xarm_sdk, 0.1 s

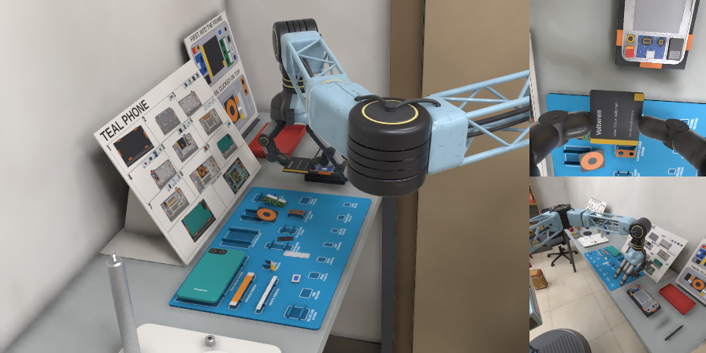R 656 -61 68, 2 -2 -100, -100 5 -2, 46, tips 0 -38 159, 30 108 169, 0 32 160, -30 109 169. Camera 318 1273 759, 27 -85 -46, -96 -27 -7
arm.set_servo_cartesian([656.3, -60.6, 67.6, -178.9, -1.0, -92.8])
arm.set_gripper_position(258)
arm.move_thumb(0.0, -38.0, 159.5)
arm.move_index(30.3, 107.9, 169.0)
arm.move_middle(0.0, 31.6, 160.1)
arm.move_ring(-30.3, 108.7, 169.2)

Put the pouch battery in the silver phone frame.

arm.set_servo_cartesian([636.4, -116.7, 64.5, -179.0, -1.6, -92.9])
arm.set_gripper_position(176)
arm.move_thumb(0.0, -35.5, 159.0)
arm.move_index(30.3, 108.0, 168.9)
arm.move_middle(0.0, 27.4, 158.4)
arm.move_ring(-30.3, 108.4, 169.4)
